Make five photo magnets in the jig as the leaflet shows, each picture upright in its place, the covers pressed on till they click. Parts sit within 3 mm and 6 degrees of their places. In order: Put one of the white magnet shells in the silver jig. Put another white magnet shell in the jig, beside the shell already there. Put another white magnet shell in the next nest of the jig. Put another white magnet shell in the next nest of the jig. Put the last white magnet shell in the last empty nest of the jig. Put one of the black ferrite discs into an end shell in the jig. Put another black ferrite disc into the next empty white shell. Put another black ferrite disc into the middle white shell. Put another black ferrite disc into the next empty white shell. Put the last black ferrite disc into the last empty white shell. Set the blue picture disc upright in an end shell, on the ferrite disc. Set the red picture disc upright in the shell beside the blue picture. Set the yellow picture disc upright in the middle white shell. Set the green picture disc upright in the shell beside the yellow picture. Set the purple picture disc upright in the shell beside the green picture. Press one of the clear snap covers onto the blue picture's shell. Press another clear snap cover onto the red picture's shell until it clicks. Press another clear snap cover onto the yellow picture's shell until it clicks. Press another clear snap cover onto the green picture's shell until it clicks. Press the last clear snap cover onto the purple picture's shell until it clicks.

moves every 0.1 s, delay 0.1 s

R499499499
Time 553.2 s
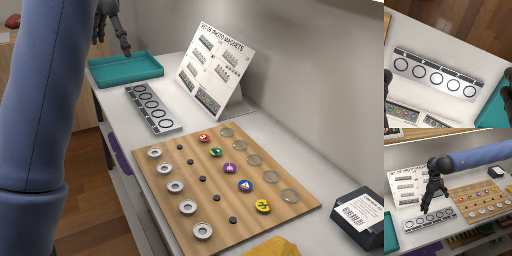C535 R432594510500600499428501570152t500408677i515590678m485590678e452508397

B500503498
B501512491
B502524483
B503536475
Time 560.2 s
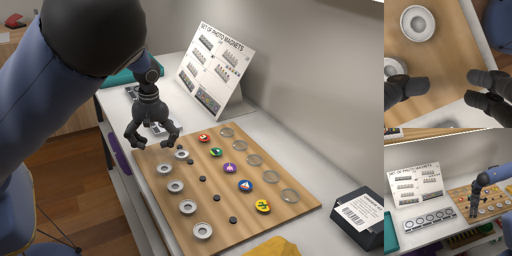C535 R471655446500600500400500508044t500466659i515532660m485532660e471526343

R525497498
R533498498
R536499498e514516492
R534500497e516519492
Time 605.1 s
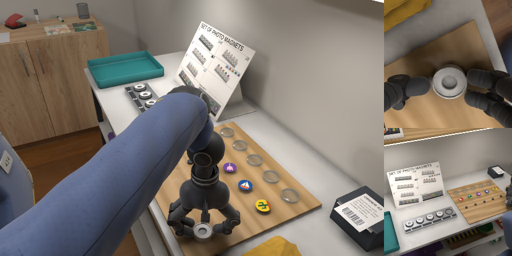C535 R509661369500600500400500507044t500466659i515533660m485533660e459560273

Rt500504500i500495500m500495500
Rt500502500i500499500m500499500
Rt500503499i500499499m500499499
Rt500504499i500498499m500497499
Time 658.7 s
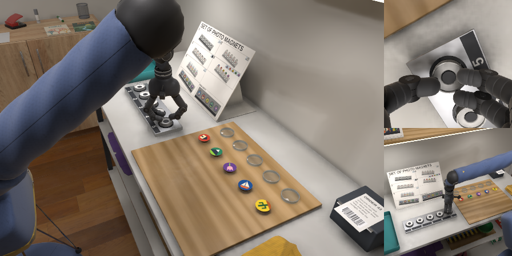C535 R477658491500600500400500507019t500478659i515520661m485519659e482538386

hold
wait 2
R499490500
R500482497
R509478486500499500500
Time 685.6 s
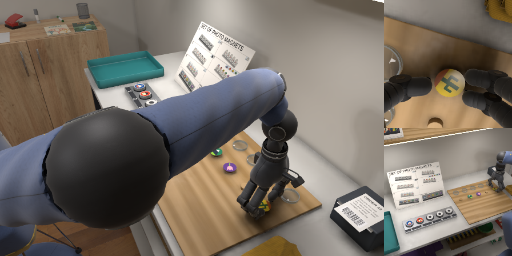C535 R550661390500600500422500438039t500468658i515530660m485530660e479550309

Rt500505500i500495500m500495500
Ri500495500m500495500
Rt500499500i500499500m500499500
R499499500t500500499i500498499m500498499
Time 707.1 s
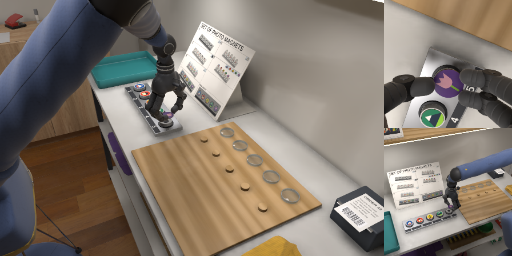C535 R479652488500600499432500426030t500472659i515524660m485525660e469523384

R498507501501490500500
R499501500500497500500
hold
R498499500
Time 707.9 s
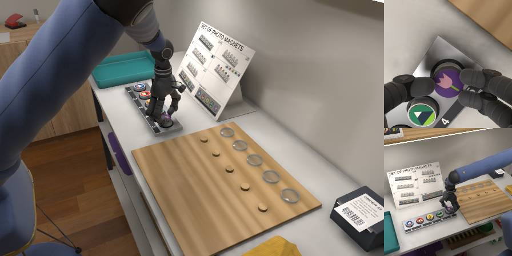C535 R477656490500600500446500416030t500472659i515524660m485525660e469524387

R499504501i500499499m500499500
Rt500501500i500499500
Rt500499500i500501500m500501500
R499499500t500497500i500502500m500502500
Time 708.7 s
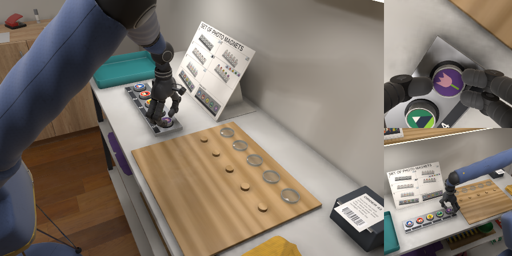C535 R477658490500600500446500416036t500469659i515527660m485528660e470525387

hold
hold
R499491500e496496499
R501483500e493492496
R512478497500505500500e496494492
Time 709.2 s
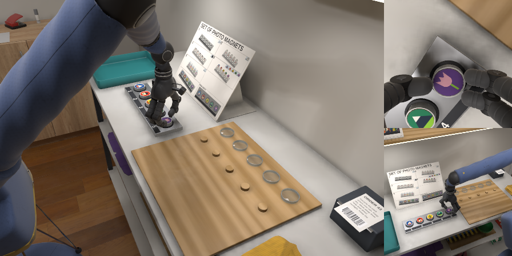C535 R478657490500600500446500416038t500469659i515529660m485529660e470524387

R526480494500510500500t500497500i500503500m500503500e501499490
R538486492500516500500t500495500i500505500m500505500e507505490
R544493490500521500500e511510493
R547497490500524500500e513512494
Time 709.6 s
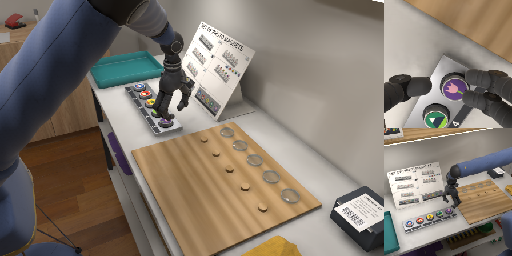C535 R488649487500600500435500424042t500467659i515531661m485531660e469523383

R546498490500523500500e520519494
R546499489499523499500e525526493
R546500489499523499500e520523496
R546502490500524499500e515518500
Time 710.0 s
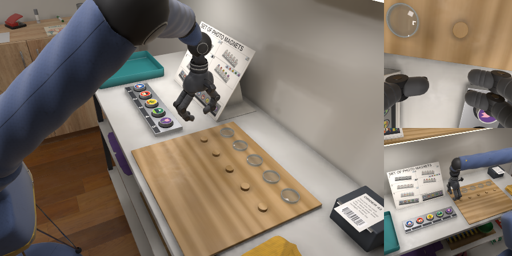C535 R509649482499600500412499453047t500464659i515534661m485534660e477531379

R545504491500523499500
R539510491499523499500
R531515493500523499500
R517516496500518499500
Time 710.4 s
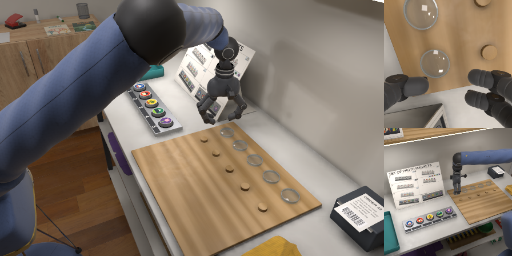C535 R529652478499600500401499487047t500464659i515534661m485534660e484538379

R505513499500512499500
R500506501500506499500
R499501500500502499500
hold
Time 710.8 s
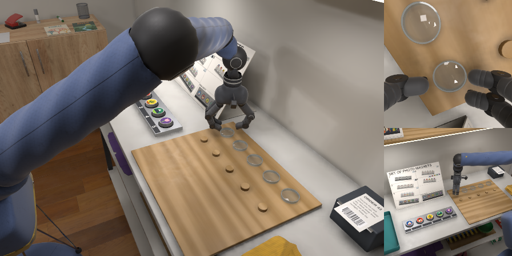C535 R534658477500600500400500507047t500464659i515534661m485534660e488544378

hold
R498505500
R498510500
R498510500
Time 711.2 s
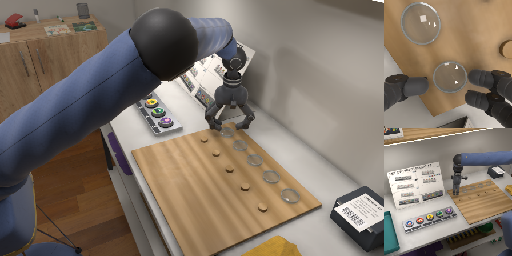C535 R534659476500600500400500508047t500464659i515534661m485534660e488545378

R499506500
Re500501504
hold
R498498501
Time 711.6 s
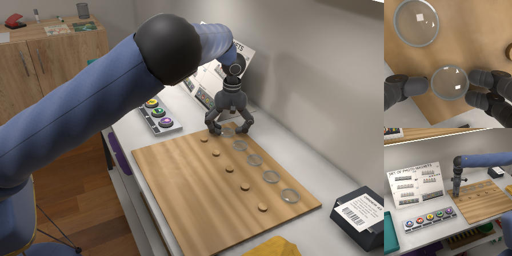C535 R534663476500600500400500508047t500464659i515534661m485534660e489546378

Rt500503500i500496500m500496500
R499499500t500504500m500495500
Rm500495500
Ri500494500m500499500
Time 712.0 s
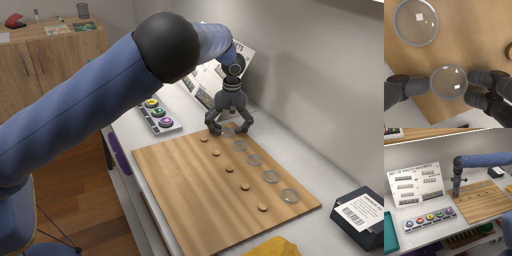C535 R534663476500600500400500508043t500466659i515532661m485531660e489546378

Rt500503499i500498499m500499499
Rt500505498i500497498m500497498
Ri500498498m500498499
Rt500504499
Ri500497499m500497499
Rt500505499i500496499m500496499
Rt500505498i500496498
R499498500t500506498
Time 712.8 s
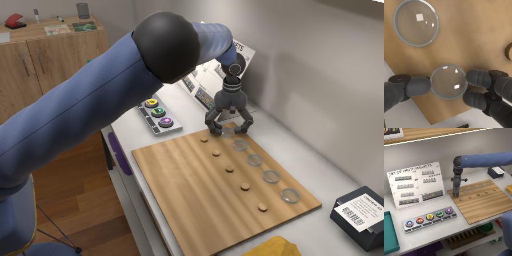C535 R534662476500600500400500508041t500467659i515531660m485531660e489546378

R498490500
R496482502
R485475507
R473473513
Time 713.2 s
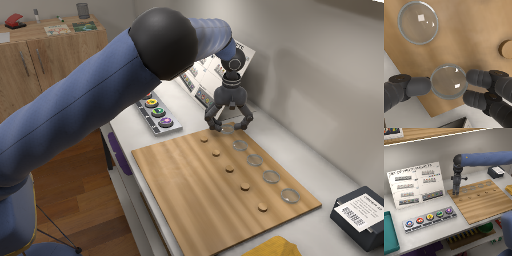C535 R533657477500600501400500508041t500467659i515531660m485531660e487544378

R461478519
R454486524
R451493527499499501500e492494518
R452495528e492495521
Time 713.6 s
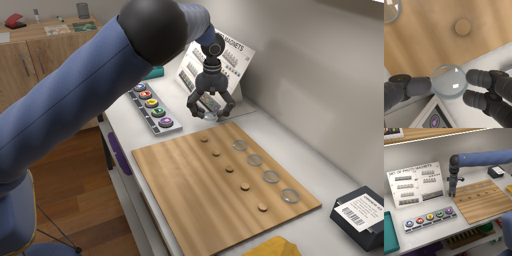C535 R516650486501600500400501508041t500468659i515531660m485531660e483539380

R452497529e494498521
R453498530e495500522
R454499531e494501526
R455499532500499500500e493501528
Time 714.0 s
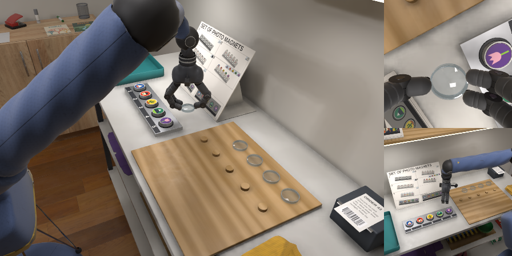C535 R496649499500600500400500507041t500468659i515531660m485531660e479536390

R456499535e492502531
R457499536e491503533
R458499537e489504535
R460499538e487504535
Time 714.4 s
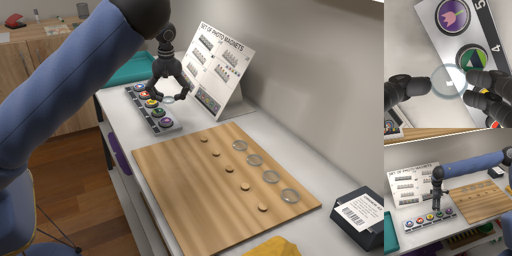C535 R477649514501600499400501506041t500468659i515531660m485531660e475536404

R461499539501499501500e485505537
R462499541e483506539
R464499542e481506541
R466499543
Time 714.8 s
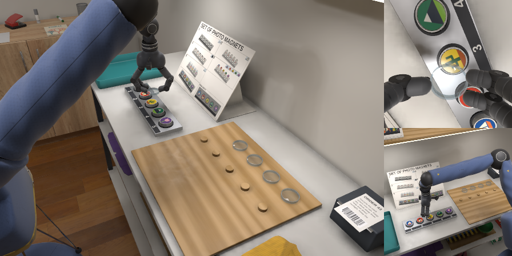C535 R460649532500600500400500506041t500468659i515531660m485531660e467537421

R468499545
R471501545500499500500
R474505541
R479510535
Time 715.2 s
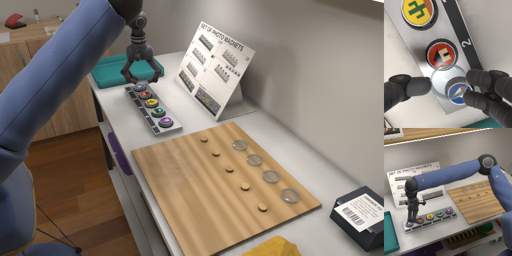C535 R447650552500600499400500505041t500468659i515531660m485531660e456540440

R488513522e489512520
R495513509
R499506501
R500501499
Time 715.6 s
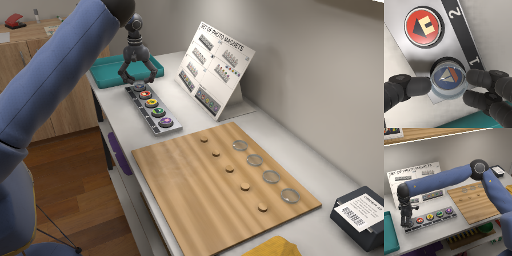C535 R443655560500600499400500505041t500468659i515531660m485531660e450545451

hold
hold
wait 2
R500499499
R500499498
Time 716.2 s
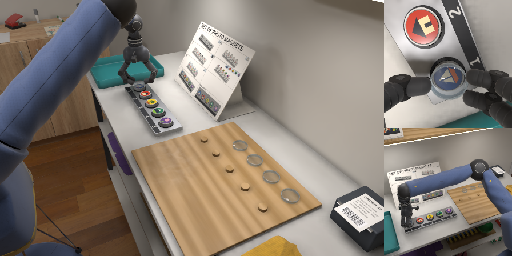C535 R443656560500600500400500505041t500468659i515531660m485531660e451545451

hold
hold
hold
R499501500
R500504499
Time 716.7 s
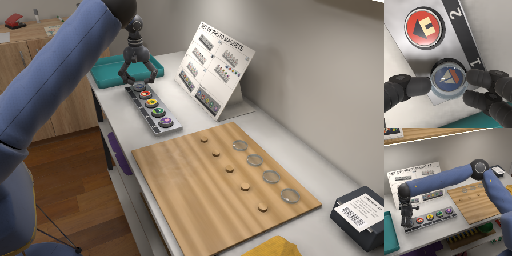C535 R443656560500600500400500505041t500468659i515531660m485531660e451545450

R500505499
R499504499
hold
hold
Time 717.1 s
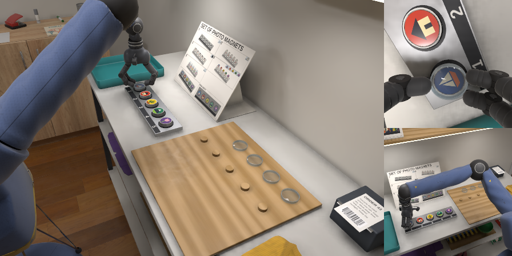C535 R443658560500600500400500505041t500468659i515531660m485531660e452546451

hold
R499504500t500507497i500494498m500494497
R499508500t500508497m500493497
R500510500i500493498
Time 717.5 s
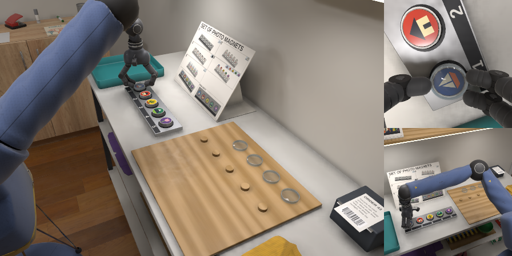C535 R443659560500600500400500505041t500468658i515532660m485531660e452547451

R500511499m500493498
R499511499
hold
hold
R499504500
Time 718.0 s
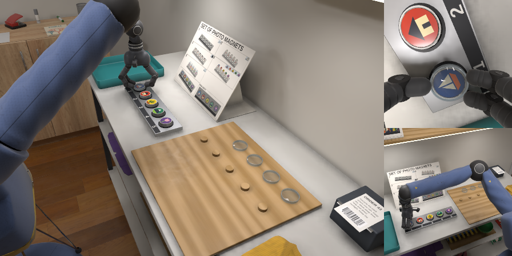C535 R443660560500600500400500505042t500467657i515532660m485531659e453548451

R499499500t500506499i500494498m500494499
R499499499t500502500i500498500m500498500
Rt500499500i500501500m500501500
Rt500498500i500502500m500502500
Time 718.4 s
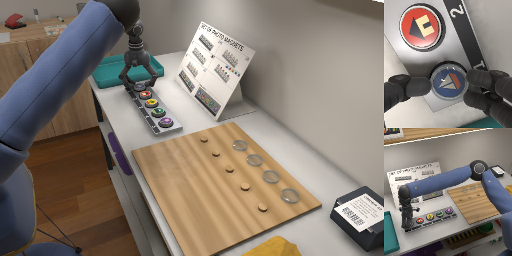C535 R443660560500600500400500505042t500468658i515532660m485531659e453548451

hold
hold
R499497500
R500490500
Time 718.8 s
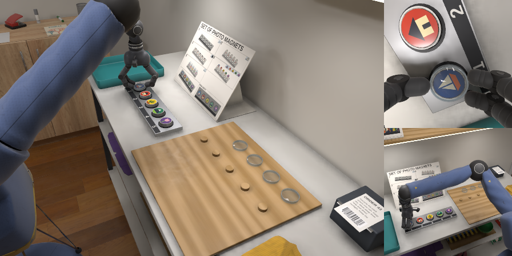C535 R443660560500600500400500505045t500466657i515533660m485533659e453548451

R501483498
R508478488t500499501
R517477476
R526482466e519485467
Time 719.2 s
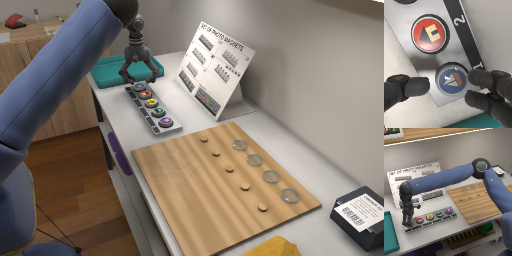C535 R446653556500600500400500505045t500465658i515534660m485533659e452544448

R531490461m500501501e523488463
R533496459e525494462
R533499459e525497462
R532499461500501500500e522497464
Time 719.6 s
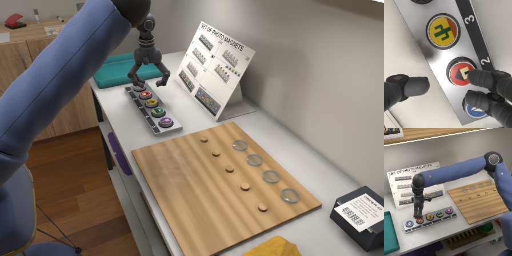C535 R459649539500600500400500504046t500465658i515534660m485534660e462539432

R534498461
R534498461
R534499462
R534499463
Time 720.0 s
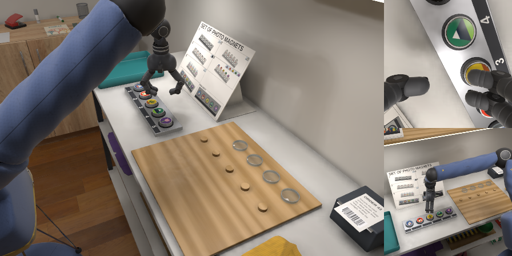C535 R475649522500600501400499505046t500465658i515534660m485534660e472537414

R535499463e511498469
R536499462499501499500e509497469
R536498463e510499470
R536499464e511502471
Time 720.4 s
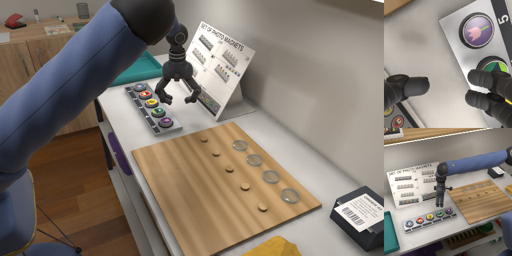C535 R491649505500600501400500506046t500465658i515534660m485534660e477536398

R537500464e509502472
R536499465e507502473
R537498465e507503474
R538498465e507503476
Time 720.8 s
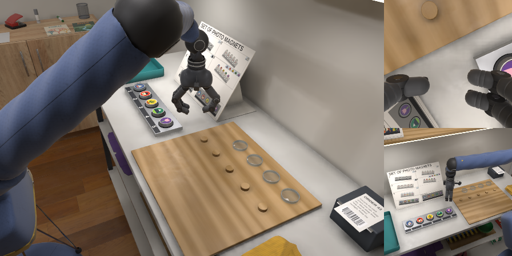C535 R507649488500600501400500506046t500465658i515534660m485534660e481536384

R537499466499501499500e506503478
R538499466e505504480
R539500466e505505481
R538501467e506506483
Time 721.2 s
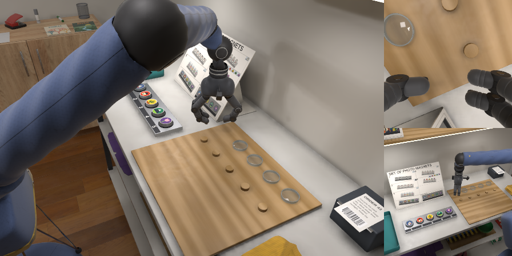C535 R525649473500600500400500507046t500465658i515534660m485534660e483537373

R538504468e507508485
R534510472e508510489
R527515478500501500500e508512492
R515516487e508512496
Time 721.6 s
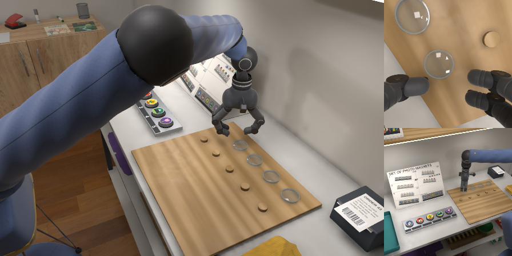C535 R541653459499600500400499507046t500465658i515534660m485534660e486540365

R505513495
R500506500
hold
hold
